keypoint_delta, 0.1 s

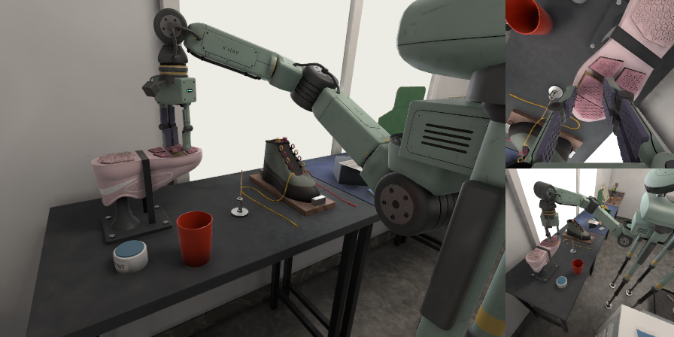R -177 167 644, 0 100 0, -89 0 45, 38. Base. Camera 383, 1 34 94, 100 -3 0

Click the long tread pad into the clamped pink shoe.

R500502501492500504508500496 B500500500
